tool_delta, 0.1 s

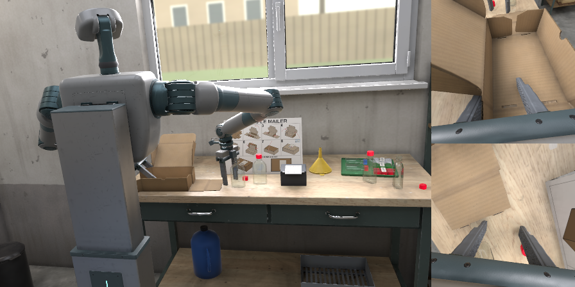R 24 677 1755, 5 100 -1, 64 -2 76, 73. L -350 670 1833, 71 70 -10, -15 1 -99, 60. Base. Camera 690, -2 26 96, 100 8 0

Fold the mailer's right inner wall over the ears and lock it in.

R511495494500500500501 L492502506501498501499 B500500500
